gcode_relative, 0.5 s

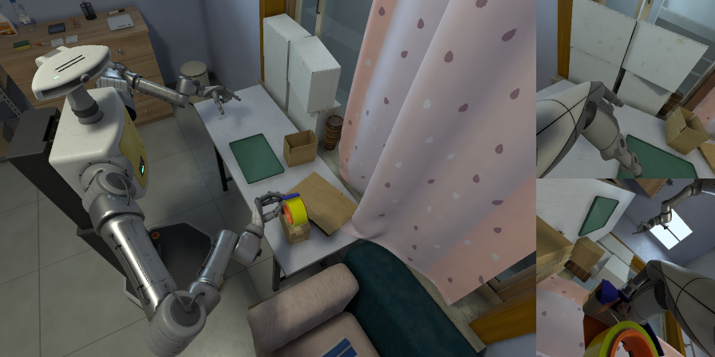R 586 -222 1009, 96 26 8, -26 97 1, 0, tips 18 44 133, 25 59 137, 7 55 133, -11 51 129. L 503 419 963, 53 -63 -57, -77 -64 0, 74, tips 9 11 133, 17 -112 134, 7 -47 80, -10 -43 71. Base. Camera 393 -772 1881, 15 60 -79, 97 -25 0

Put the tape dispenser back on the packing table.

T1 G91 G1 X0.2 Y1.3 Z0.2
T2 G91 G1 X0.2 Y1.2 Z-0.6 A0.0 B0.0 C0.0 S74.6
M100 (base) -38.5 140.0 5.1
